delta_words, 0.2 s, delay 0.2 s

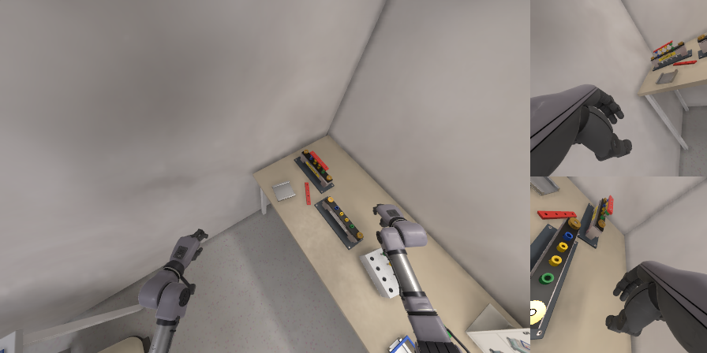R 527 807 214, 31 95 2, -8 0 100, 35, tips 15 22 125, 23 72 125, 5 71 125, -11 40 66, -27 37 59. L -255 760 99, 9 94 33, -24 34 -91, 38, tips 15 -20 125, 23 -73 125, 5 -73 125, -11 -40 66, -27 -37 59. Base. Head 0 62. Camera 968, 0 88 47, 100 0 0

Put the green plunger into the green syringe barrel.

R left 1 down 1 near 1 tipaway 0 close 1t500500500i500500500m500500500r500500500l500500500 L left 1 open 1t500500500i500500500m500499500r500500500l500500500 B497546413
